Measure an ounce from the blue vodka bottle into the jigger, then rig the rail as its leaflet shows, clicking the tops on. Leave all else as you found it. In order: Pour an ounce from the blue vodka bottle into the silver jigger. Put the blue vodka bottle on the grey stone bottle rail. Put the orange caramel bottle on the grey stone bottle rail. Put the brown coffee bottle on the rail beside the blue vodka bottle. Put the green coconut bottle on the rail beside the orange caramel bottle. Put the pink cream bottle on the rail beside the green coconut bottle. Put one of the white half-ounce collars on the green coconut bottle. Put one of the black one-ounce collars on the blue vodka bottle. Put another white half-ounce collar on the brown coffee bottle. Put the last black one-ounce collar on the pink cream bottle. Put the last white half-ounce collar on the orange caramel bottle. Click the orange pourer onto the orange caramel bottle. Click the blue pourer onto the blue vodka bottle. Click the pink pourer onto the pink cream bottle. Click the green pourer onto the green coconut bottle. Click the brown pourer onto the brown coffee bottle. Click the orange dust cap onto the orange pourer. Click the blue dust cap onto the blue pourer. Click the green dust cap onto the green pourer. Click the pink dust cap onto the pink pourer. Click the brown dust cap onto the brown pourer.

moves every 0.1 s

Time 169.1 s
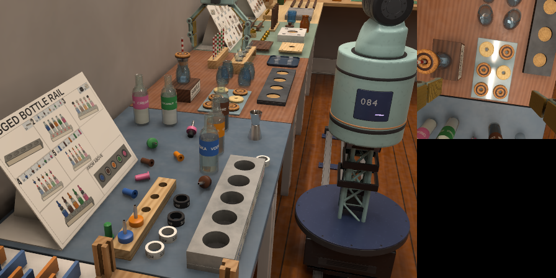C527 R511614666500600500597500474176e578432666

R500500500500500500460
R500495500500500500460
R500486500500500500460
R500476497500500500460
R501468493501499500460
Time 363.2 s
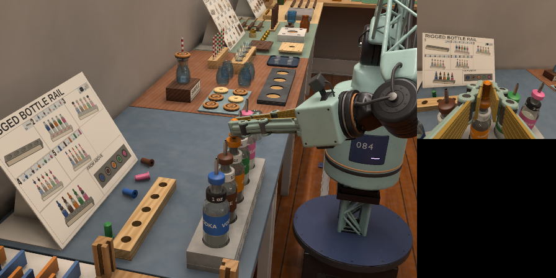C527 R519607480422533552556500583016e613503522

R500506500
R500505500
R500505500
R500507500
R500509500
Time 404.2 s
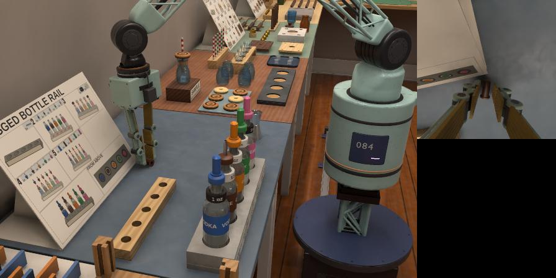C527 R455660545507600495559500581029e535505588

R501508499
hold
hold
hold
R500500500500501500478
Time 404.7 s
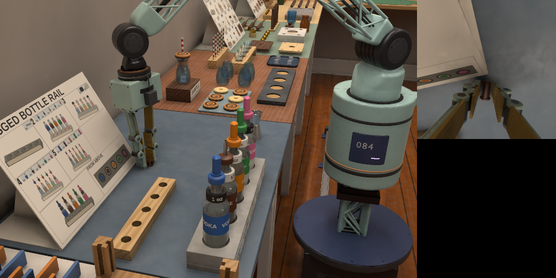C527 R455661544507600495559500581029e535506588

hold
R500500500500500500500
hold
hold
hold
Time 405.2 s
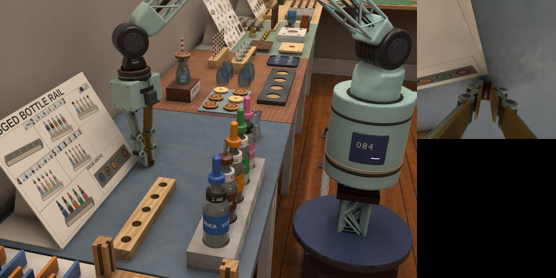C527 R455661544507600495559500580016e535506588

R500498500
R500492500
R501484498501500501500
R508476488504499506500
R516472476508498511500
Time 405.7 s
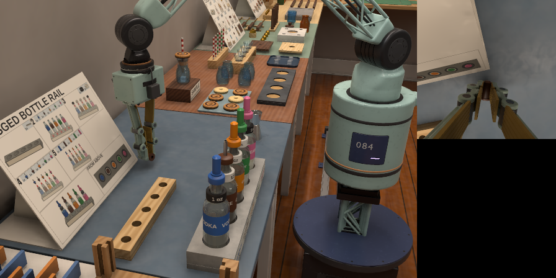C527 R457654541502600497559501581016e539502587

R523468468512497515500
R525468465514497517500
R526467463514496517500
R525467463513496518500
R525468464512497518500
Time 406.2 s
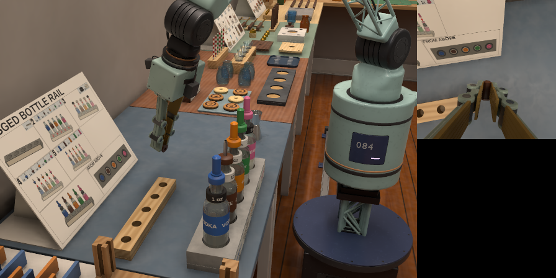C527 R469638525475596515554501584016e564488571

R525468464512497518500
R525468463512497518500
R525468463512497518500
R525468463512497518500
R525468464511497519500
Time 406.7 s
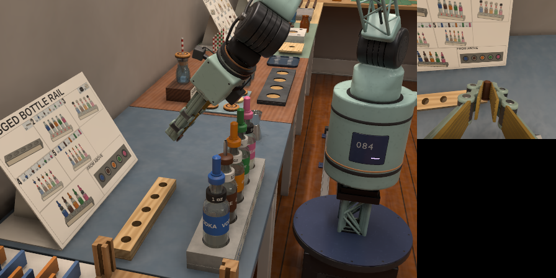C527 R483620504443576531548500588016e586484556

R525468463511497519500
R525467464511497520500
R525468463511498520500
R525469463511498520500
R525469463511497520500
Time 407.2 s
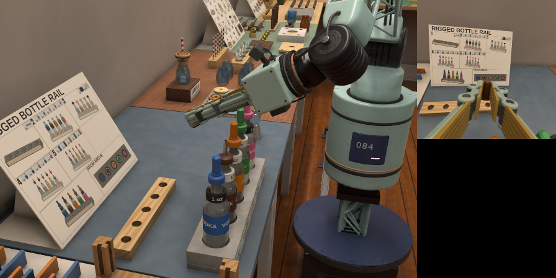C527 R496602485421548538543500590016e602489540

R525468463510497521500
R526469464510497522500
R526470463510497522500
R526476462510497522500
R525486463509497522500
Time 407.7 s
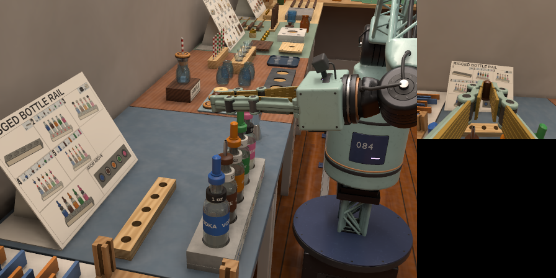C527 R510587466408513538538500592016e614500523

R517510475507498517500
R508531488
R501535497502499504500
R500525500
R500512501
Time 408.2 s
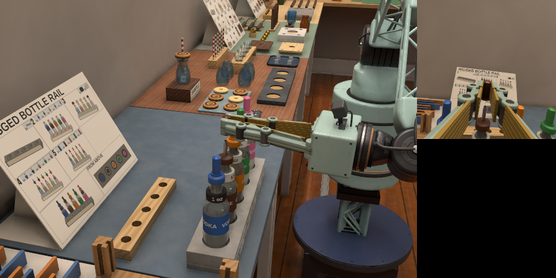C527 R513598461407498536536500593016e615516511

hold
hold
hold
R500501500
R500504500501500501500
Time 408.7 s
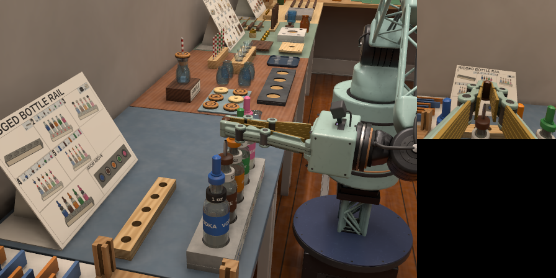C527 R513599461407500536536500593016e615516511

R500506500
R500506501502500502500
R500506501
R500506501501500501500
R500506501
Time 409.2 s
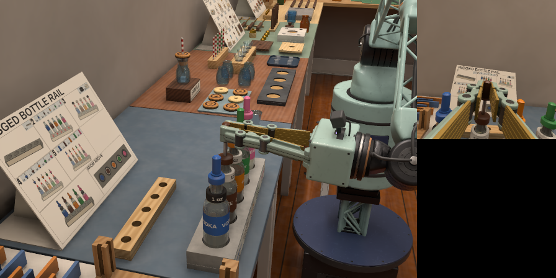C527 R513603462407497536536499593016e614519509

R500506500
R500506500
R500506500
R500506500
R500506500
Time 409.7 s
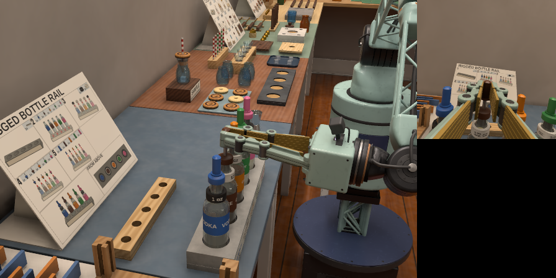C527 R513606462407497536536499593016e614521508

R500506500
R500506500
R500506500
R500505500
R500505500
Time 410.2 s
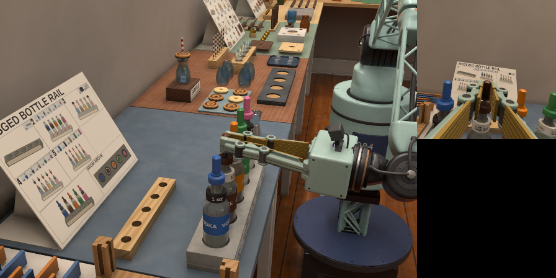C527 R513609462407497536536499593016e613523506

R500506500
R500506500
R500506500
R500506500
R500507500
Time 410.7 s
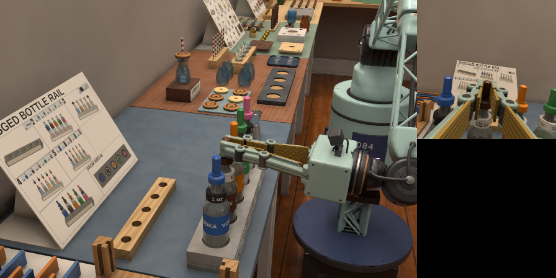C527 R513611462407496536536499593016e613525505

R500509500
R500500500500500500500
R499500500500500499500
hold
hold
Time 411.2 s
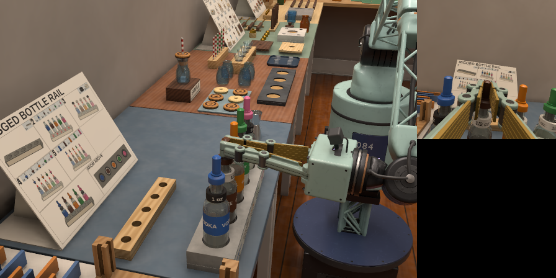C527 R513611462407497536536499593016e613525506

R500501500
hold
R500501500500500500521
hold
hold
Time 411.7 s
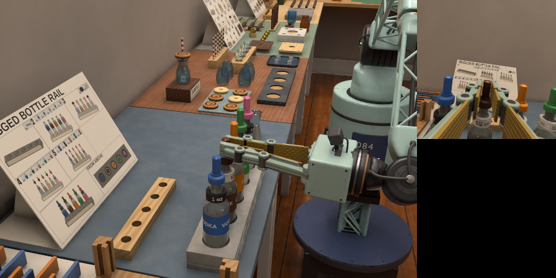C527 R513612462407497536536499593026e613525506

R499500500
hold
hold
R501500500
R506497498
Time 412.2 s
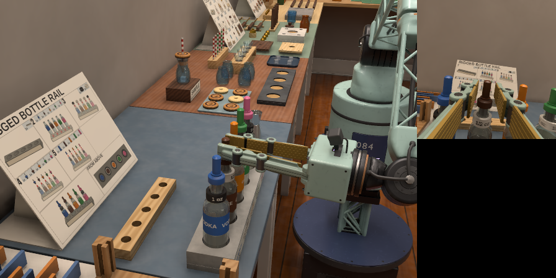C527 R513611462407497536536499593037e613525506

R512494495
R521489492
R527485489
R532481487
R533481487
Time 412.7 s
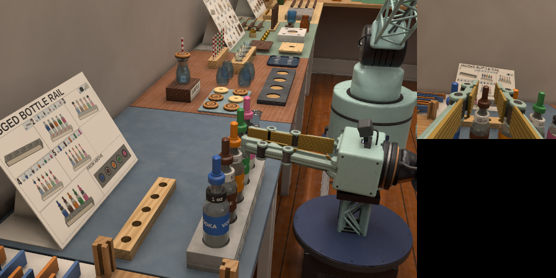C527 R527604456407498536536499593037e621521506

R534480487
R533480487
R528483489
R520488492
R510493496
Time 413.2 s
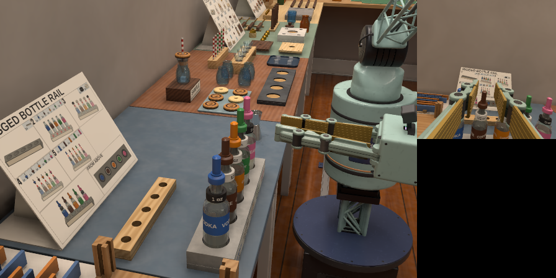C527 R540596451407498536536499593037e632517506

hold
hold
hold
hold
hold
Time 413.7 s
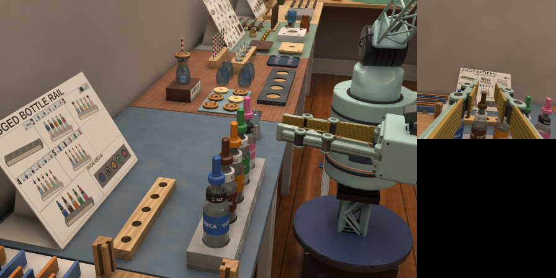C527 R541595451407497536536499593037e632518506

hold
hold
hold
hold
hold
